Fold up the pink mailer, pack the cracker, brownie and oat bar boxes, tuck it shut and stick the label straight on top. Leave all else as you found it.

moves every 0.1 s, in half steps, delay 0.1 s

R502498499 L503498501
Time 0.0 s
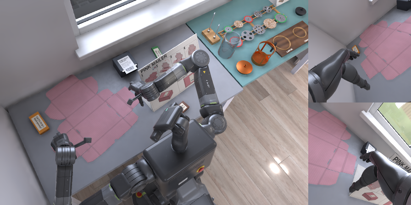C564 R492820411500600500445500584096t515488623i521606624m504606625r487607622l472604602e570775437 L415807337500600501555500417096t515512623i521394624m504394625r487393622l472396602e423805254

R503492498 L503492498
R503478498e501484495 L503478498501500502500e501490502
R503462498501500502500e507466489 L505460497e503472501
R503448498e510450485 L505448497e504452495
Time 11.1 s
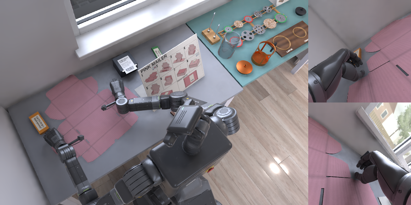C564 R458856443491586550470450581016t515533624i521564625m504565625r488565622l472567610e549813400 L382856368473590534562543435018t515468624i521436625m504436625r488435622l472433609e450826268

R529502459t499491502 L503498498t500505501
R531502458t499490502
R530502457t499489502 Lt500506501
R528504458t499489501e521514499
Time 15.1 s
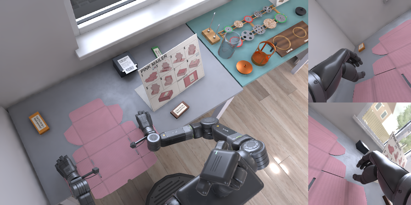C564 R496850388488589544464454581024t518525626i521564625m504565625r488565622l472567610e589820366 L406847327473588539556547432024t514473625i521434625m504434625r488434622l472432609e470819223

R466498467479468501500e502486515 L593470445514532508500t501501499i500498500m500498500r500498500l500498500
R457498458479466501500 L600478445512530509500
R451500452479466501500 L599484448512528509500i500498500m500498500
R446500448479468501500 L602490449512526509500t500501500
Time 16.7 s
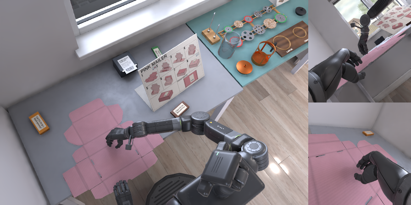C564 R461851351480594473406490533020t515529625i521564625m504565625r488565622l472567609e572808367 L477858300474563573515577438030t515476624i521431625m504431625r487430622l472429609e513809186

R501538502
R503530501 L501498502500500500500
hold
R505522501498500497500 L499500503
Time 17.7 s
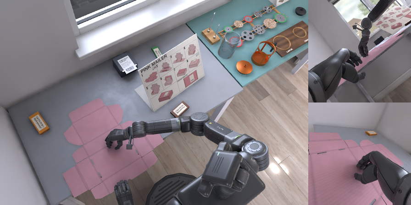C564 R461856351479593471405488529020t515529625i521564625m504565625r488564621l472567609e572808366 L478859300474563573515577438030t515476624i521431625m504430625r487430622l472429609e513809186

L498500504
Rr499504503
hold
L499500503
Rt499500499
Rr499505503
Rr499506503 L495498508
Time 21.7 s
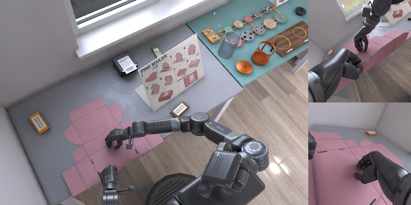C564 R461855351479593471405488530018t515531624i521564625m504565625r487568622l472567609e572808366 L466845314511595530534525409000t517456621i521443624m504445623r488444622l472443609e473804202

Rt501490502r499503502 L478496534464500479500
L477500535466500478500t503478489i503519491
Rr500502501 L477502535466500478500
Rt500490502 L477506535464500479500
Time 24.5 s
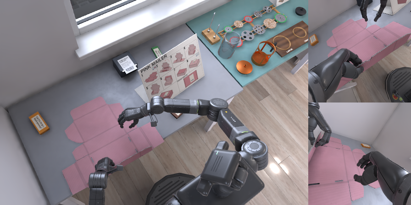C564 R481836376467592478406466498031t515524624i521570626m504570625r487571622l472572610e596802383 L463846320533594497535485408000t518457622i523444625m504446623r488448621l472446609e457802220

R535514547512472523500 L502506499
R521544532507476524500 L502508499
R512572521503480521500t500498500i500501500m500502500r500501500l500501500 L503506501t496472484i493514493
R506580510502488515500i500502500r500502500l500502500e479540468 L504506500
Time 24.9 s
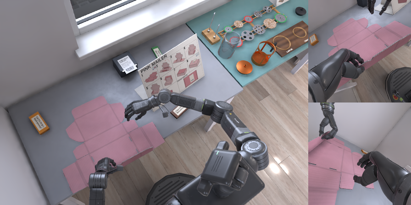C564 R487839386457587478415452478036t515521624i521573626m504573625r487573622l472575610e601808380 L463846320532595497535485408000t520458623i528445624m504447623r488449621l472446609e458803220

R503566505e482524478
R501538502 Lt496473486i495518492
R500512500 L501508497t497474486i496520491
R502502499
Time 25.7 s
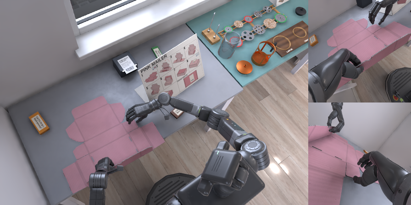C564 R488853387452585477420447473040t515519624i521575626m504574625r487575622l472577610e598814374 L463846320532595497535486407000t518456622i520444624m504445623r488448622l472446609e458803220

hold
R499498503
hold
Lt495474486
hold
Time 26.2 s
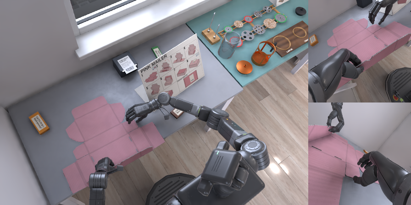C564 R488853388452585477420447473040t515519624i521575626m504574625r487575622l472577610e597814375 L463846320532595497535486407000t518456622i520444624m504446623r488448621l472446609e458803220

R502500499
L501510497
L501514497
L502518496
hold
Lt494475486r500502500
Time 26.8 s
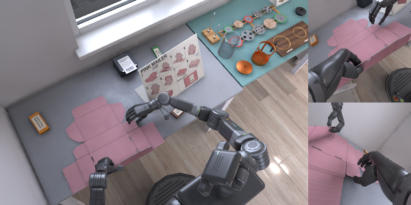C564 R488853387452585477420447473040t515519624i521575626m504574625r487575622l472577610e597814374 L463847320532595498535486407000t518456622i520444624m504446623r488448621l472446609e458803220

hold
hold
L501522495r500499500
L501526495
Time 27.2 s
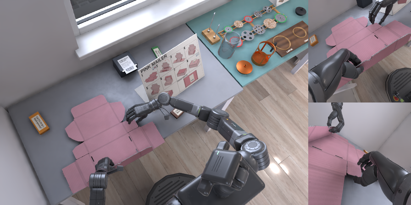C564 R488853387452585477420447473040t515519624i521575626m504574625r487575622l472577610e597814374 L463847320532595498535486407000t518456622i520444624m504446623r487448622l472446609e458803220

L501526495t502473484i500518492m500507497r500502499
Lr501505498
hold
hold
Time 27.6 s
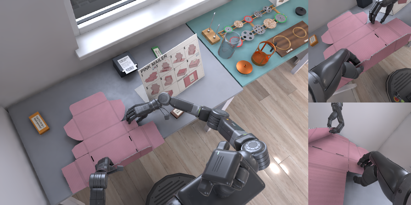C564 R488853388452585477420447473040t515519624i521575626m504575625r487575622l472577610e597814374 L463848321532595498535487407000t519455621i517444624m504445623r487448622l472446609e458804220

hold
hold
R483498487500506500500
R471498475500510500500t500502500i500497500m500498500r500497500l500498500 L504520491497500499500
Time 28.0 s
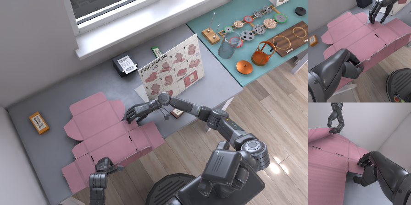C564 R488853388452585477419447474040t515519624i521575626m504575625r487575622l472577610e597814374 L463848321532595498535487407000t519455621i517444624m504445623r488448622l472446609e458804220

R477494477497504499500t501507499i500496499m500499500 L506514487502502503500
R492492491496498498500t501516497i500492498m500497499r500495500l500495500 L508506486509504507500e511496475
R502488499495494499500t502526493i500488497m500494498r500495500l500495500 L508492490515506510500t501477487i503521491r500499500
R505490497495492499500t503526492i499488497m500493498 L508488493515506510500
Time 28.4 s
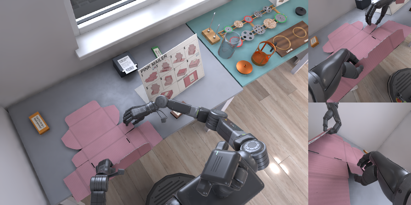C564 R484852384452585477418448476027t514528623i521568624m504572625r487571622l472573610e596814374 L463849319529596502533492406000t519453620i516442625m504446623r488451621l472446609e459803217

R505488497495492499500t504522491i499490497m500494498 L508490498t500477488r500500499
R503490498495492499500t502510496i500495499m500497500r500496499 L506494499504502502500t495476487i494522489m501503499r500502499
R502490499496492498500t502511495i500493498m500497500r501494498
R499492498499492494500
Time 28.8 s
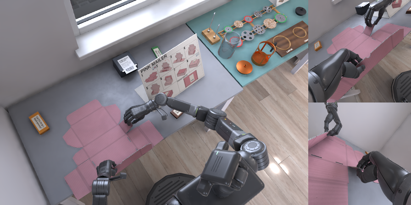C564 R485850383455584471419447473003t516545618i521560623m504566623r487568622l472571610e594813374 L464847318526596507531498405000t524454621i524443625m504448623r488451620l472446609e460801213

R499492498500494493500t502517492i500487496m500492498l501494500
R498492497500494493500m500492498l501492500
R500494496499494491500t502518492i499486496
R498494497499494491500t502519490m501492498l500496500
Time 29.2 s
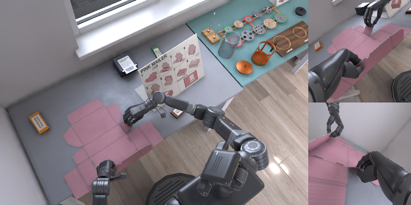C564 R484849382460586469418451469000t516545619i521558623m504563623r488566621l473564610e591811375 L464847318526596507531499405000t522454621i522442625m505447623r488451620l472446609e460801213

R497494495499494491500t502520490i499486495m501492498l500497500
R494494494499494491500t503521489i500484494m500491498r500498500l500497500
R493494492499492491500
R496496493500494493500t503522488i499484493m500491497l500498500
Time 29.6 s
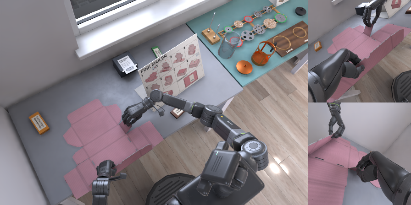C564 R483847382466588467417456466000t516545620i521558624m504562624r488566621l473560610e588807376 L464847318526596507531499405000t522454621i522442625m505447623r488451620l472446609e460801213

R499498494500496496500t503523488i498484493m501491497r500498500
R500500496501498495500
R490498492507496484500
R483498487511496472500i501482493m500490497r500498500l500499500 Lt495476487i498523489
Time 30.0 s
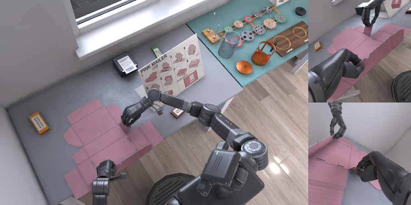C564 R482847381471590467416459463000t516546620i519558624m504561624r488565621l473559610e585805377 L464847318526596507531499405000t522454621i522442625m505447623r488451620l472446609e460801213

R476498484515496463500
R474504483516498460500 L501500502
R474510483517500462500
R477514486515502463500t502524487r500498500
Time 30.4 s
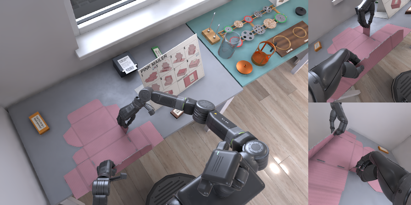C564 R478845378493597476411483458000t517545620i524556624m504560624r488564621l473558610e575796377 L464847318526596507531499405000t521454621i520442625m505447624r488451620l472446609e460801213

R488518491512502474500
hold
Rt503523487i496485493r500495499
hold
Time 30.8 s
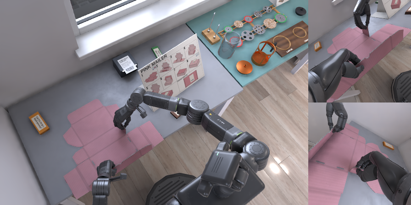C564 R476844377505598483409497458000t517545620i524556624m504560624r488564622l473558610e566790374 L464847318526596507531499405000t521454621i520442625m505447624r488451620l472446609e460801213

hold
R505524504t502518492i499488495m501493498e496498498
R505526504t502513494i500490496m501494498r500496499e496496500
R506528506t501510496i500492497m500495499r500497499e496500498
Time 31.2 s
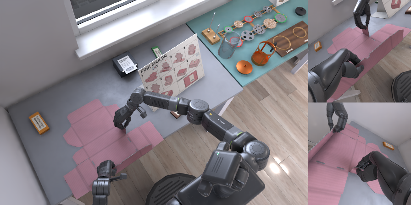C564 R476844376505598482409497458000t516545620i520557624m504560624r487563622l473558610e566789374 L464847318526596507531499405000t521454621i520442625m505447624r488451620l472446609e460801213

R506530506t501508497i500494498m500496499e497506495
Rt501507498i500495499m500497500e497506495
Rt501507498i500497499m500498500r500499500
Ri500498499 Lt496477487m500506497r501502499
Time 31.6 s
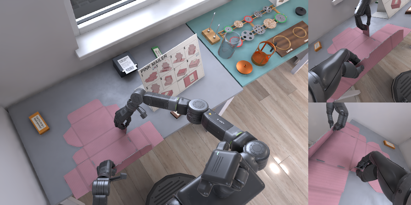C564 R476847377506598483409498458000t515542622i521555624m504559624r487562621l472558609e566788374 L464847318526596507531499405000t521454621i520442625m505447624r488451620l472446609e460801213

Rt502509497l500499500
Ri500498500
R499510498499500498500t503517492i500493498m500496498
R491508496t504528485i499487495m500492497r501497499
R491506493507500503500t505529484i499486494l502498499
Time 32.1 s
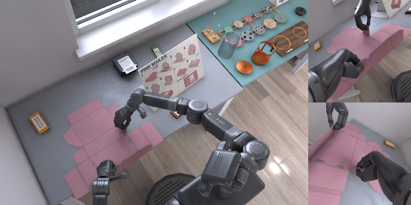C564 R476847377506598482409498458000t516543622i521555624m504559624r487562621l472557610e565788374 L464847318526596507531499405000t521454621i520442625m504447624r489451620l472446609e460801213

R501504490518502510500m501492497e541502529
R512502488526502517500t504527485i499484493m501491496r500497499l502497499e565500547
R518502483529502522500l502498499
R517502478529500522500r500496499
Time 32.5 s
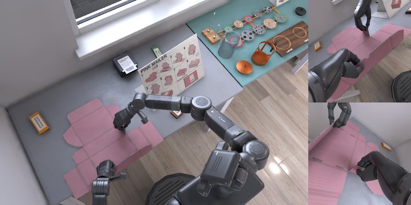C564 R475847375498600496409496458000t515545621i522555624m505559625r488562621l472556609e571788378 L464847318526596507531499405000t521454621i520442625m504447624r489451620l472446609e460801213

R519502477531500521500
R518506475531500521500m500490495l501501500
R518506475531500521500
R520510472527498519500
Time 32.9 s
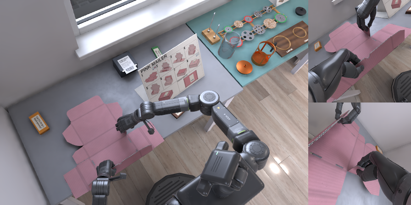C564 R477846372483597517410492457000t515545621i522555624m504559625r488562622l473556609e581787385 L464847318526596507531498405000t521454621i520443625m504447624r489451620l472446609e460801213

R524512470521498516500
R525516467513498511500
R525522464508496505500
R526530466508490502500t507525486i498482492m501489495r500495498
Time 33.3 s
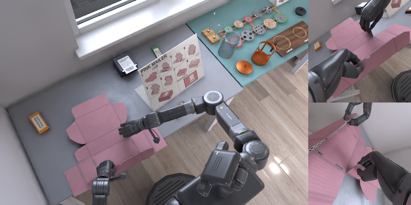C564 R480846368474592529411489455000t514546620i522556625m504559625r488562622l473557609e587789386 L464847318526596506531498405000t520454621i520443625m504446624r489450621l472446609e460801213

R526538466513480499500 Lt496476487i500521490m501507496
R526552466518472499500t506523487i498482492m500490495l501500500
R527568470520468498500e499506498
R523572477514472496500e496506498
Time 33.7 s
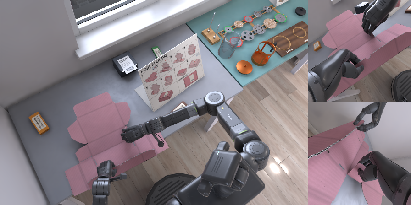C564 R483848363466587536418492443000t511548619i521560625m504558625r487560621l469556609e589791386 L465847318526596506530498405000t520455621i519443625m505446624r489449621l472446609e460801213

R498502504500500500500 L498500504500500500500m499506496
hold
hold
hold
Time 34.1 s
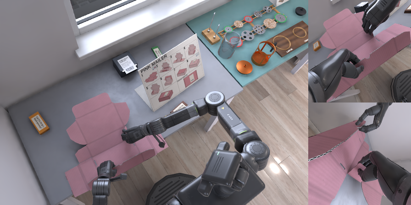C564 R482847363465586538418493443000t511548619i521559625m503558625r487560621l468557609e589791386 L465848318526596506530498405000t520454621i519443625m504446624r489450621l472446609e460801213

Rt507522488i499481492r501497499l503499500 Lt496477487m501507496
hold
hold
Rl504498500
R504508495501498502500
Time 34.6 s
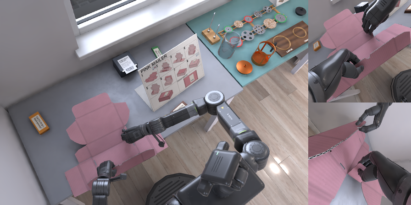C564 R482847363465586538419493442000t511548619i521559625m503558625r488560621l468557609e589790387 L464848317526596506530498405000t520454621i519443625m504446624r489450621l472446609e460801213

R512512493509502504500 L501500502497500499500
R519516489518504508500 L502500499496500498500
R523520488525506511500 L503500498493502497500
R524522490525508511500 L504502495493502497500
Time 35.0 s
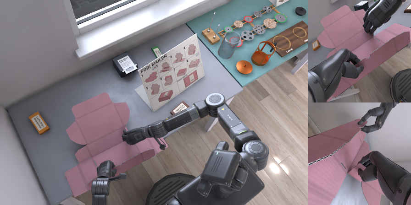C564 R484847362463581546418494443000t511548619i521559625m503559625r488560621l468556609e591794386 L465848317527596504530496405000t520454621i519443625m504446624r489449621l472446609e460800213

R522522489524510509500 L504504495493500497500
R516524488526510508500 L504506495493500497500
R513526487526510508500
R512524488523510507500
